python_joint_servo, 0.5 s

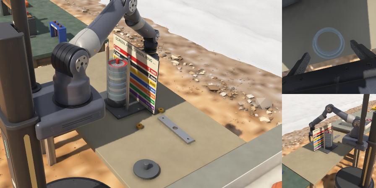R joints -20 72 55 0 53 20, 612 207 86, 0 0 -100, 0 100 0, 110. Torso joints 580. Base. Camera -413 -1075 975, 51 67 -53, 81 -58 5
arm.servo_j([-0.358, 1.255, 0.962, 0.004, 0.919, 0.353])
arm.gripper.move(0.110)
torso.move(0.580)
base.move(0.000, 0.000, 0.000)

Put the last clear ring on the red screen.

arm.servo_j([-0.350, 1.294, 0.943, 0.003, 0.895, 0.346])
